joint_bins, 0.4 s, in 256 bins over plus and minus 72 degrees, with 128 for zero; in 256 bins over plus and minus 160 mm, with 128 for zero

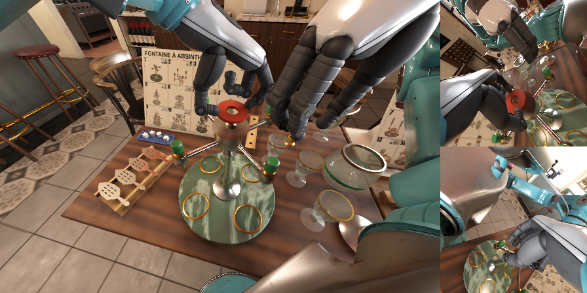R joints 117 61 -34 131 137 -93 11, 290 -187 320, 0 0 -100, 18 98 0, 26, tips 15 26 124, 23 67 125, 7 68 125. L joints 122 -1 -66 87 108 -77 -5, 391 -144 283, 0 0 -100, 17 98 0, 28, tips 16 -18 107, 17 -75 108, 6 -45 63. Torso joints 137. Base. Camera 219 -36 425, 60 -30 -74, -45 -89 0

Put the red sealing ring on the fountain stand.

128 128 128 128 128 128 128 70 128 128 128 128 128 128 128 128 128 123 130 125 133 124 131 129 33 128 128 128 128 128 128 128 128 128 128 128 128 128
